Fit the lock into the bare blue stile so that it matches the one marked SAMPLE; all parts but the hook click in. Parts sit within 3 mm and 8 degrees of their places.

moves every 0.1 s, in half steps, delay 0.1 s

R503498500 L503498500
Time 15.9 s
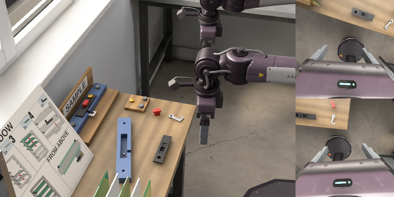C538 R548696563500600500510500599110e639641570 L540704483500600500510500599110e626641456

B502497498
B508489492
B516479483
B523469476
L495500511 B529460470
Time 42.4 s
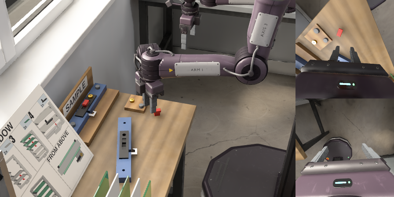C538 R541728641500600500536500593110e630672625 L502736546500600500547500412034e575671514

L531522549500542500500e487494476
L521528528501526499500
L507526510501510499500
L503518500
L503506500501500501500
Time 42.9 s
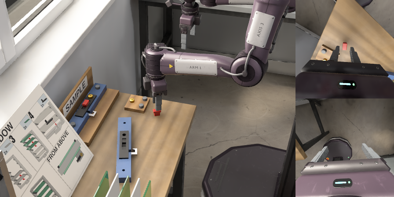C538 R540728641500600500536500593110e630672625 L507743555501600500522500402034e573670509

L503500500
L501500501
hold
hold
hold
L500508500
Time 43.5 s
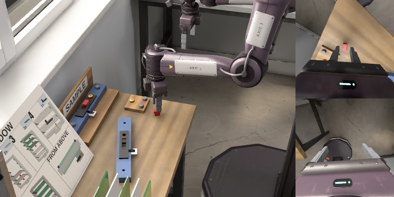C538 R541728641500600500536500593110e630672625 L507743555500600500522500402034e572670508

L500520500500498500500
L501524499
L501522499500500500466
hold
L501502499
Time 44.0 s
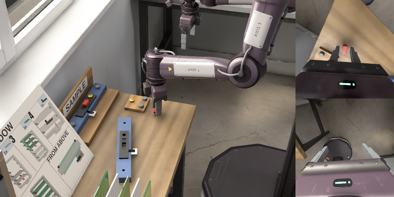C538 R541727641500600500536500593110e630672625 L507748555501600500522500403034e570669505

hold
hold
hold
L501496501
L500484500
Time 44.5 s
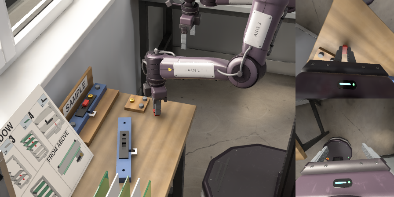C538 R541727641500600500536500593110e630672625 L507749554500600500522500403015e570669505

L498470496501496501500
L490462479501480501500
L479460464502466504500
L472470451503456506500
L467482444503448506500
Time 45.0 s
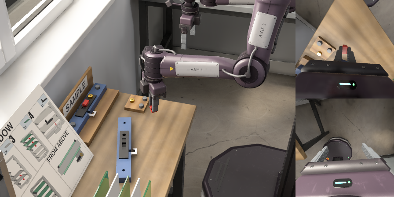C538 R541728641500600500536500593110e630672625 L503740549498600502540502408015e574670507

L463488440502446507500
L463488440502446507500
L465486439502446507500
L466486440500448508500
L466488440497448509500
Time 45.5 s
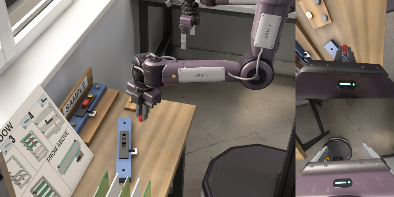C538 R540728641500600500536500593110e630672625 L493737532491600501580508440015e577671506

L466488440497446509500
L466486440499446507500
L466488440499448507500
L467498444496452507500
L473510450494458506500
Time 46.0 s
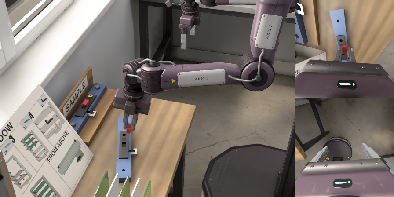C538 R540727641500600500536500593110e630672625 L483734515486599493598513487015e576670504

L485520469497474503500
L496522490500490503500e496498493
L501514499
L503506500499498501500
hold
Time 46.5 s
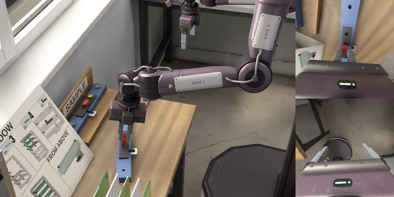C538 R540727641500600500536500593110e630672625 L480739509485598489599516503015e574669500

L503500503500500500500
hold
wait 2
L501500501
L501504501500502500500
L501504499
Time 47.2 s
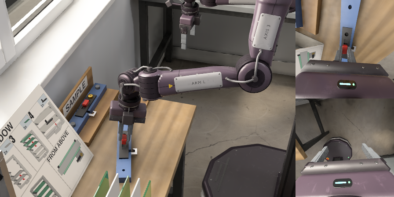C538 R541727641500600500536500593110e630672625 L480740510485598489599516504015e574669500

L501502499
L504502501
hold
L503500500501500493500
L501502499501500484500
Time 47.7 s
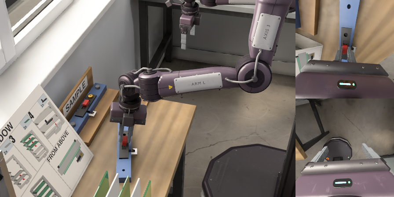C538 R540727641500600500536500593110e630672625 L480741510485598489599516503015e574669499

L501504501500500480500
L500502503500500480500
L500500503500500486500
L502498504501500496500
L503500503507500501500
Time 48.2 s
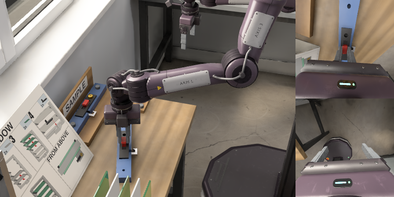C538 R540728641500600500536500593110e630672625 L480742510501599490600500503015e565668506

L503502500513500501500
L503502500514500500500
L501500499511500500500
hold
L501498501501500501500
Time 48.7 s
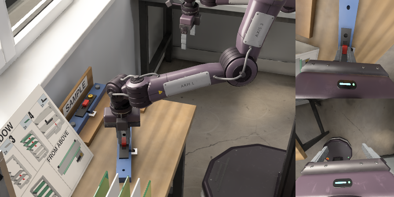C538 R541727641500600500536500593110e630672625 L480743510500600499600500503015e564668508

hold
hold
L503502500
L503506500
L501508501
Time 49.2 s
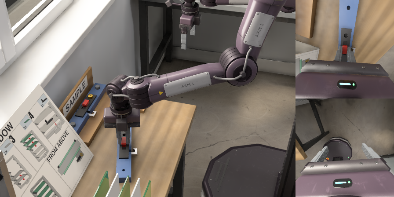C538 R541727641500600500536500593110e630672625 L480744510500600500600500503015e565668508

L501510501
L501512501
hold
hold
hold
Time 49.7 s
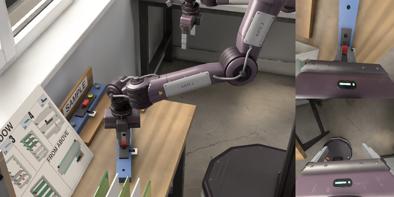C538 R541728641500600500536500593110e630672625 L480744510500600500600500503015e564668508

L503506500
L503500500
L503494500
L503488500
hold
L503492503
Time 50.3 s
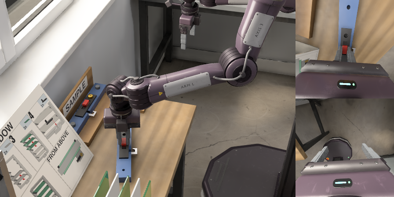C538 R540728641500600500536500593110e630672625 L480743510500600500600500503015e565668508

L501494501
hold
hold
hold
L501498501
L503502503
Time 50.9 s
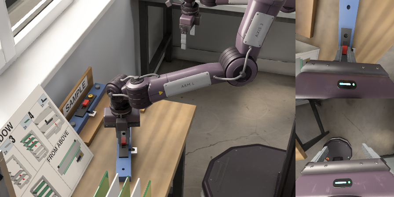C538 R540727641500600500536500593110e630672625 L480743510500600500600500503015e565668508

L504504501
L503502500500500500512
hold
L501498501
hold
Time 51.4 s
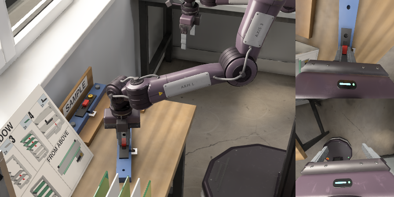C538 R540727641500600500536500593110e630672625 L480744510500600500600500503015e564668508

hold
hold
L503496500
L503482500
L503468506500498500505
L505460530500488500500
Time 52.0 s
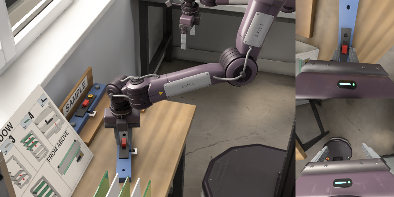C538 R540727641500600500536500593110e630672625 L480742509500600500600500503027e565668508

L506458555500476500500
L508474579500466500500
L508492593499460499500
L510500600499458499500
L510498600500456500500
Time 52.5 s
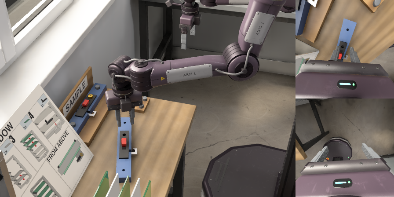C538 R541728641500600500536500593110e630672625 L481735526500600500596500527032e568670517

L511498599501456501500
L510500600500456503500
L510500600500458500500
L510502597500458500500
L509512589500462500500
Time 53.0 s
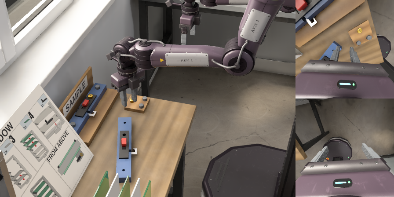C538 R541727641500600500536500593110e630672625 L483735554500600500576500565032e568670524

L507522573500468500500
L504526542500480500500
L503526514
L501518501501500501500
L503506500
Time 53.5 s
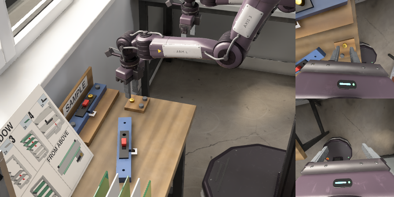C538 R541728641500600500536500593110e630672625 L484741570500600499558500581032e563668530

L503500500
hold
hold
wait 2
L500500497
hold
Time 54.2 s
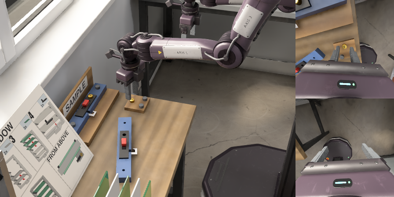C538 R541728641500600500536500593110e630672625 L484743570500600500559500581032e563668530

L501498499
hold
hold
L501510499
L501520499
L501522499
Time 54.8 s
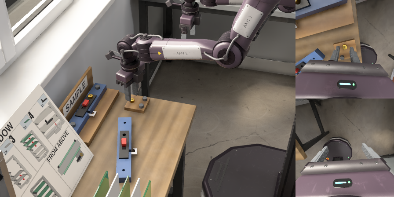C538 R541727641500600500536500593110e630672625 L484744570500600500559500581032e563668530

L501520499500500500468
L501512499
hold
hold
hold
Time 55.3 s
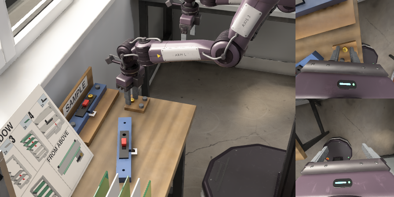C538 R541728641500600500536500593110e630672625 L484748570500600500559500581026e562668530

hold
L501496499
L501482499
L501466496500502500500
L501454476497516503500
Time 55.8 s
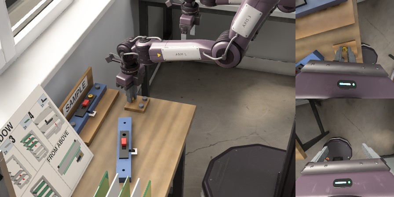C538 R541728641500600500536500593110e630672625 L484746570500600500559500581016e562668530

L499450452496532504500
L497466434496546504500
L494482422494554506500
L494490420495556509500
L494492420496558510500
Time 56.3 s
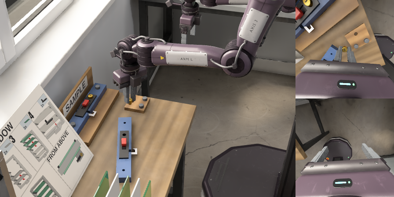C538 R541728641500600500536500593110e630672625 L483737554494600497585507552016e567670521

L495492421497558509500
L495490421497556509500
L494490422497556509500
L495492424499556510500
L494500428502552510500e506494464
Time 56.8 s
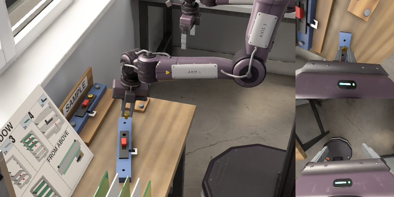C538 R541727641500600500536500593110e630672625 L481735532484599500599516500016e572670509

L496512435502546507500e501492465
L499522460502530504500
L501526484500512503500
L501516496
L503506500
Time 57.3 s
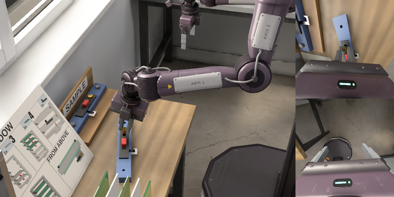C538 R540727641500600500536500593110e630672625 L480740520480598506594521471016e573669500

L501500501500500500500
hold
hold
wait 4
L503498503
hold
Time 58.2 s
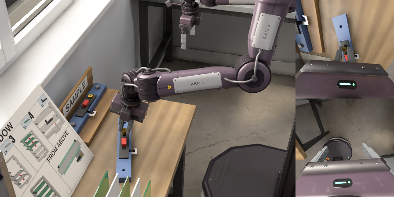C538 R540727641500600500536500593110e630672625 L480740520480598506594521471016e573668500

hold
hold
L503500503500502500500
L503502503
L501504501
L501504501
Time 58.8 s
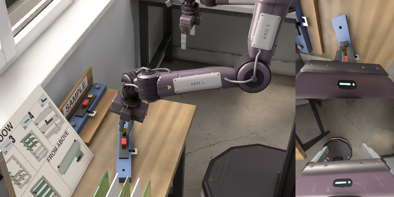C538 R540727641500600500536500593110e630672625 L480741521481598506593520470016e573668499

L504502501
L506502500
L506504500497500489500
L503504500492500476500
L497500503489500473500
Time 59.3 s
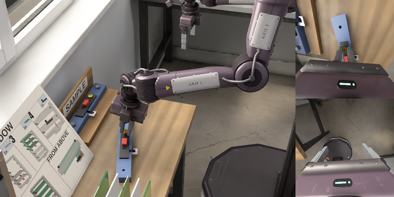C538 R541727641500600500536500593110e630672625 L481742520486599505594515470016e571668500

L497500503492502476500
L500498503495502487500
L501498501498500496500
hold
hold
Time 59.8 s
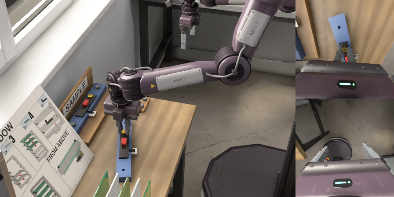C538 R540727641500600500536500593110e630672625 L480743521501600500595499469016e561667507

L503504500
L503512500
L503514500
L503512500
L504514501
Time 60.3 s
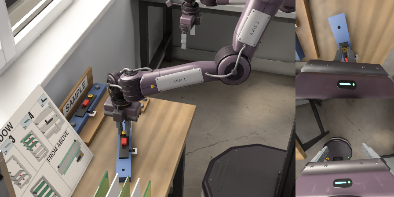C538 R541727641500600500536500593110e630672625 L480744521500600500595500469016e560666506

L504516501
hold
hold
L503508500
L503500500
L503494500
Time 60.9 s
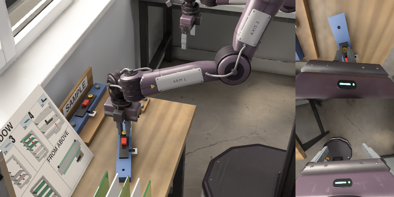C538 R541728641500600500536500593110e629672625 L480744521500600500595500469016e560666506

L503490500
L503488500
L504490501
hold
hold
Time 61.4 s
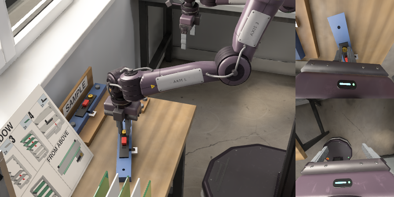C538 R540727641500600500536500593110e630672625 L480743521500600500595500469016e560667506

hold
L501498501
L501502501
L501504501
L501502499500500500513
L503500500
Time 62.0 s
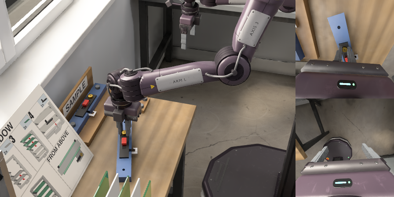C538 R540727641500600500536500593110e630672625 L480744521501600500595499469016e560666506

hold
hold
hold
hold
L501496501
L501484501
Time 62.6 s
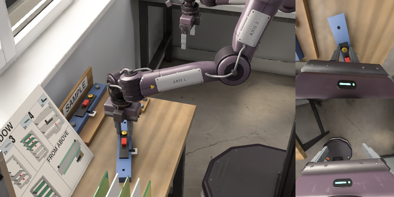C538 R541727641500600500536500593110e630672625 L480744521501600500595499469029e560666506

L503472503500500503503
L509460520
L517456541500502500500
L523470563
L528490581499502499500
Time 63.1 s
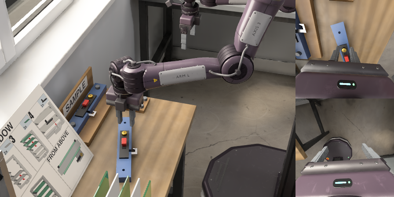C538 R541727641500600500536500593110e630672625 L482735527499600500595501469032e563668511

L531500590499504499500
L530500587500504500500
L532500585
L532502585500504500500
L527514576
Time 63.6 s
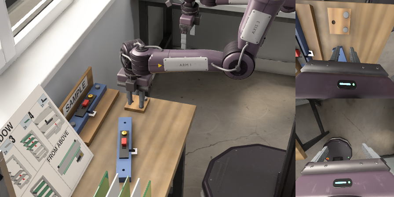C538 R540727641500600500536500593110e630672625 L490735551500600500594500466032e567670518

L520526560
L512528531
L506524511
L501514501
L501506499
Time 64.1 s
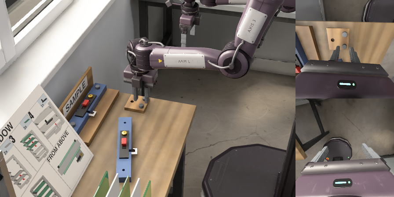C538 R540728641500600500536500593110e630672625 L493742562500600499594499465032e565669518

hold
hold
hold
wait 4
L501510499500502500500
L500520497
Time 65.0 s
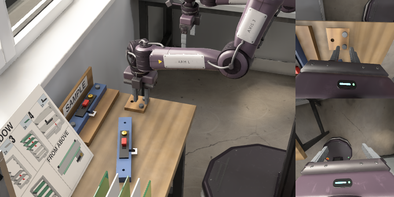C538 R541728641500600500536500593110e630672625 L493743562500600500594500465032e565669518

L500524497
L501522499
L501512499
hold
L501498501501500501500
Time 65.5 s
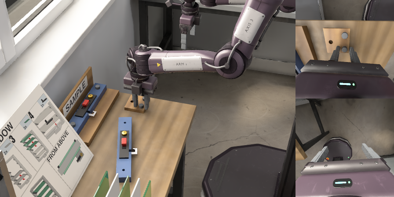C538 R540728641500600500536500593110e630672625 L493748561500600500593499464032e562669516

L503498500501500501468
hold
hold
hold
hold
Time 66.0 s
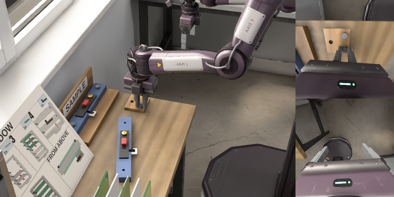C538 R541728641500600500536500593110e630672625 L493748561500600500593500464017e563669516

hold
L501496499
L501482499
L500466497
L490454479502500504500
L478450457504500510500
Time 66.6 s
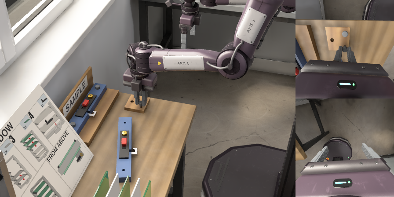C538 R541728641500600500536500593110e630672625 L492743561499600501593501464016e564669517

L464462433505500515500e516502468
L457482418508500518500
L457498418508500518500
L461510427506500517500
L478520457503500511500
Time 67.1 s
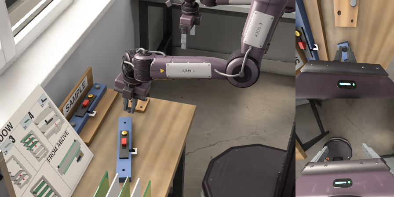C538 R541727641500600500536500593110e630672625 L482738541484599506592517465016e568669506

L493524485
L501518499
L501506501
L503500500501498501500
hold
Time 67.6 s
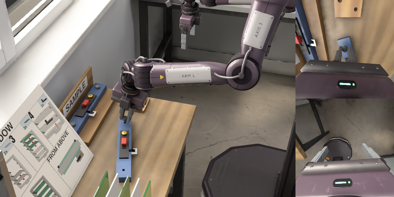C538 R540728641500600500536500593110e630672625 L480742537481598507591520465016e567667500

L503500500500500500500
hold
L501498501
hold
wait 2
L500500500
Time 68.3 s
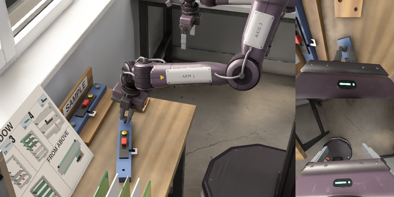C538 R540727641500600500536500593110e630672625 L480742537481598508592521465016e567667500

L500504500500502500500
L501504501
L501502501
L503502500
L504500498499500499500
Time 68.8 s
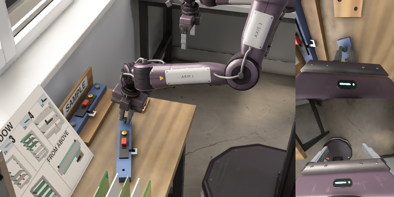C538 R540727641500600500536500593110e630672625 L479744537481598508591521465016e567667500

L504500498494500489500
L501502501492500479500
L499504501491500475500
L500502503491500478500
L501498501494500486500
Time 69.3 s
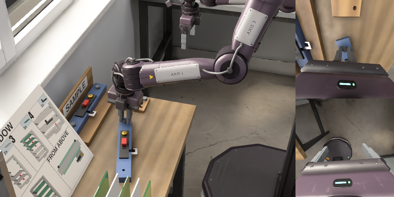C538 R540728641500600500536500593110e630672625 L479745537496600502593504464016e560666507

hold
hold
hold
hold
L500502500
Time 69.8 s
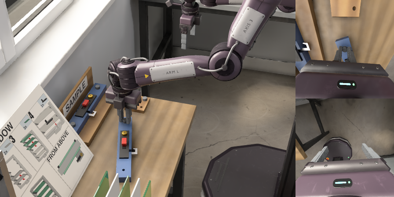C538 R541727641500600500536500593110e630672625 L479745537501600500593500464016e556665510

L500508500
L501510501
L503512500
L503516500
L503518500
